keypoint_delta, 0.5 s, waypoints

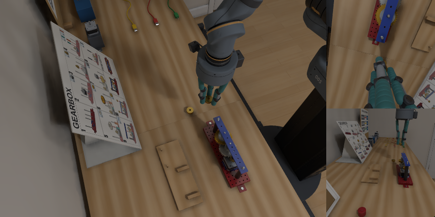R 108 718 436, -1 100 0, -19 0 -98, 25. Base. Camera 868, -4 87 49, 100 5 0

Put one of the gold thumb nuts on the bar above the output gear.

R531483451494500475510500523 B500500500
